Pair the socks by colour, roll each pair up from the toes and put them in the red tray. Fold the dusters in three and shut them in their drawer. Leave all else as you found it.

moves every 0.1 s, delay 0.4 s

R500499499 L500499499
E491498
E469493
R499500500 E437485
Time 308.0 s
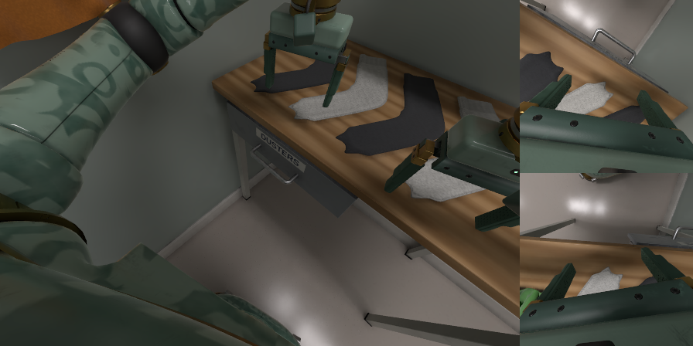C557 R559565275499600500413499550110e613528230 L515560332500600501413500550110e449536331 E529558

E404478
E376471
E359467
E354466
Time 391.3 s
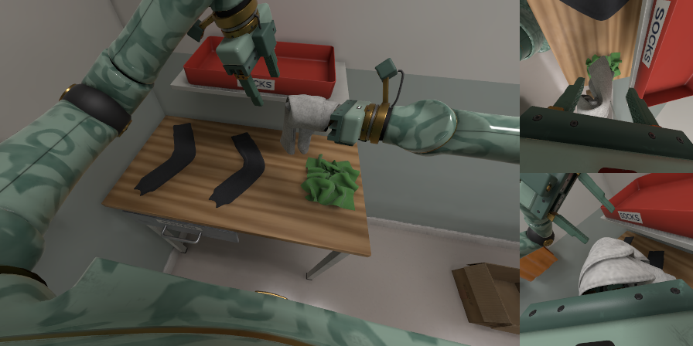C554 R518564334418523552557527578006e617534263 L501558346535593515545470584070e428552318 E511554

hold
hold
hold
hold
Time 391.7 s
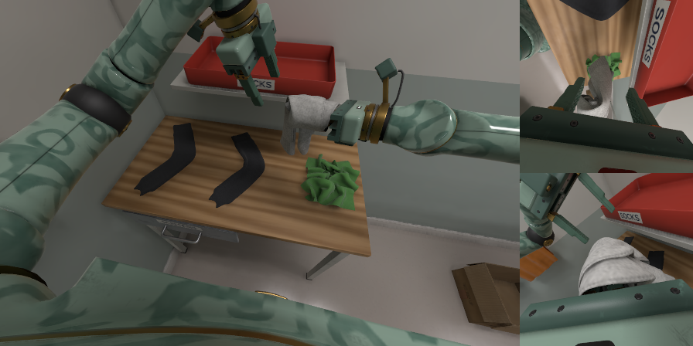C554 R518564334418523552557527578006e617534263 L501558346535593515545470584070e428552318 E511554

hold
hold
hold
hold
R499499500503499499500
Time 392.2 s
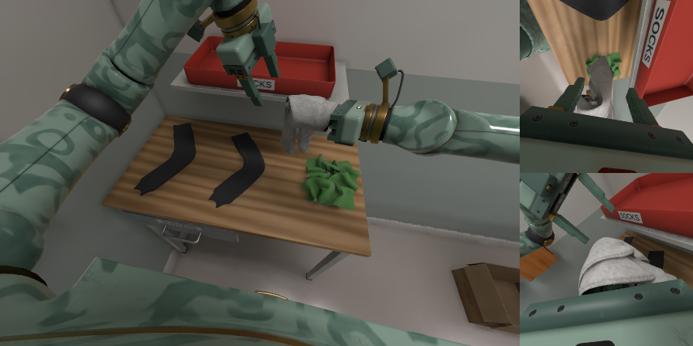C554 R517564334418523552557527578006e617534263 L501558346535593515545470584070e428552318 E511554

R499498499507498497500
R499498499510497496500
R498497498513497495500
R498497498515496493500
R498496498516496492500
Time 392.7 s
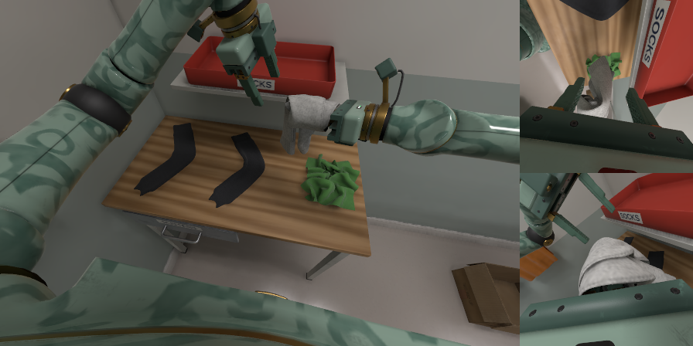C554 R517564334418522552556525579006e617535263 L501558346535593515545470584070e428552318 E511554

R498496498516496493500
R498496498516496493500
R498496498517496493500
R498497498517496492500
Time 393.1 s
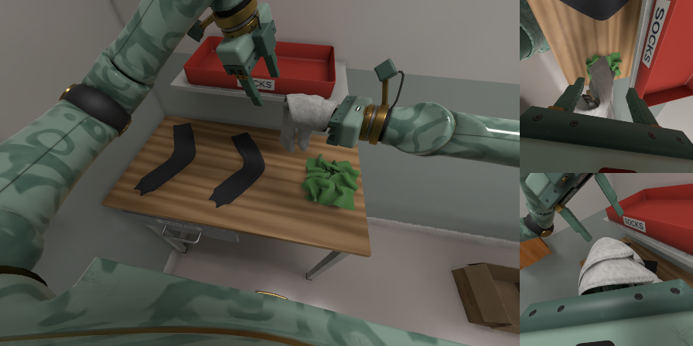C554 R517563334417520552554504584006e617536263 L501558346535593515545470584070e428552318 E511554

R499496498517496493500
R499496498517496493500
R499496499517497493500
R499496499516497492500
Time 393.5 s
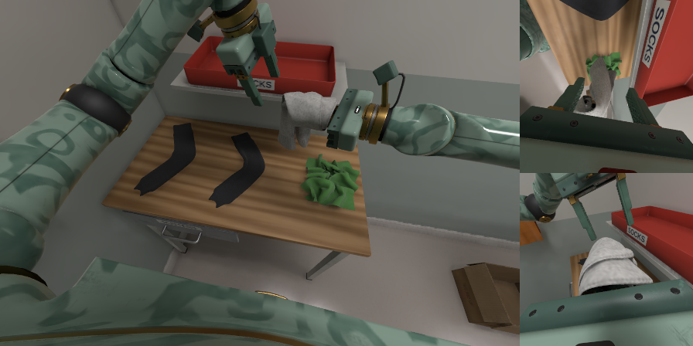C554 R516562333416517552548478585006e618538262 L501558346535593515545470584070e428552318 E511554

R499496498516497492500
R499496498517498493500
R499496498517498493500
R499496498517497492500e499506499
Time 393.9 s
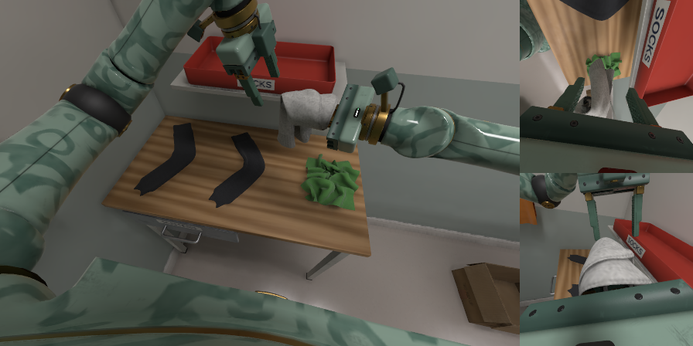C554 R516560333416515552540452578006e618542261 L501558346535593515545470584070e428552318 E511554

R499496499517497492500e501511497
R500497499517498493500e501511497
R500496498517498493500
R500496498517498492500e501498498
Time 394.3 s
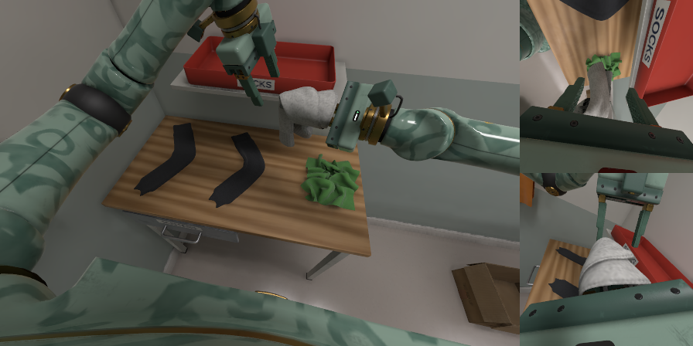C554 R515559332416512552530431565006e618542261 L501558346535593515545470584070e428552318 E511554

R499496498517498492500e500498500
R499496499517498493500e500502499
R500497499517499493500e501506499
R501496499517499492500
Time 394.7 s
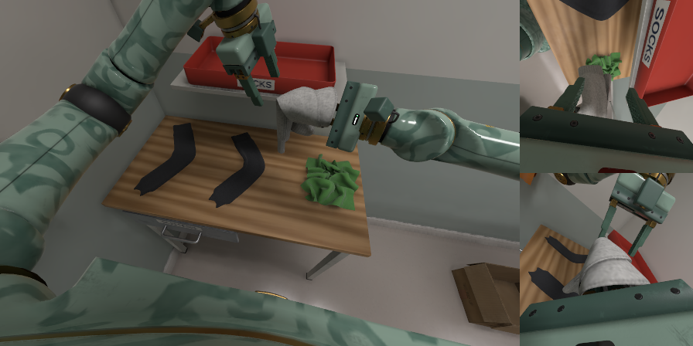C554 R515558332415510552519414547006e618544260 L501558346535593515545470584070e428552318 E511554

R500496498517499492500e501505498
R500496498517499492500e500507498
R501497499516499492500e500506497
R501497499516499492500
